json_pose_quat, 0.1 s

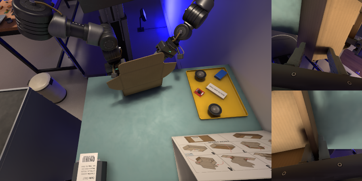R 466 -96 886, 0 -1 -100, -3 -100 1, 9. L 472 123 931, -2 -67 -75, -2 -75 67, 52. Base. Camera 944 -91 1522, -49 8 -87, 31 95 -9
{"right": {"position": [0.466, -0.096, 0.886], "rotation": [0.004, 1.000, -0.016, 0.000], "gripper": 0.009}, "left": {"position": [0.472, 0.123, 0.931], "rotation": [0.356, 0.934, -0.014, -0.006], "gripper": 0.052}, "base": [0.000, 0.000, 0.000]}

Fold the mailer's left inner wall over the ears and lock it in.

{"right": {"position": [0.467, -0.081, 0.886], "rotation": [-0.002, 1.000, -0.003, 0.001], "gripper": 0.000}, "left": {"position": [0.467, 0.126, 0.926], "rotation": [0.222, 0.975, 0.000, -0.005]}}
